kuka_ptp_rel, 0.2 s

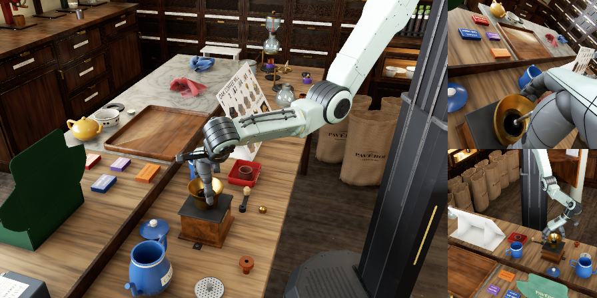R joints -25 30 66 -36 -106 101, 640 122 167, 0 0 -100, 11 -99 0, 103, tips 19 -6 148, 30 117 150, 8 116 150, -14 52 67. Torso joints 837. Base. Camera 697 994 817, -11 -85 -52, -99 13 0

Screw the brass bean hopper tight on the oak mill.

PTP_REL {A1 0.09, A2 -5.63, A3 8.92, A4 -0.77, A5 7.62, A6 -16.30}
GRIP(111.7)
SET_thumb({thumb_x 0.1, thumb_y -1.7, thumb_z 0.0})
SET_index({index_x 0.0, index_y 2.0, index_z 0.0})
SET_middle({middle_x 0.0, middle_y 2.4, middle_z 0.0})
SET_ring({ring_x 0.5, ring_y -2.6, ring_z 6.5})
